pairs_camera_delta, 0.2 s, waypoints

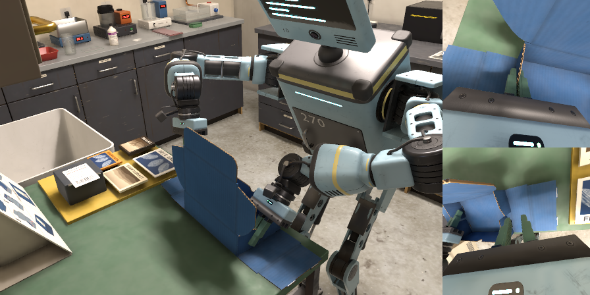R -88 33 1149, 4 98 19, -63 -12 77, 21. L 77 233 984, -54 84 3, -62 -42 67, 2. Base. Camera 1562, -5 -87 -48

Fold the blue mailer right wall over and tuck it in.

R: position x=-32 y=-19 z=+30 rotation rx=-2.8 ry=+3.5 rz=-9.2 grip=-10 | L: position x=+0 y=+3 z=-1 rotation rx=+1.8 ry=-1.2 rz=+2.0 grip=-2
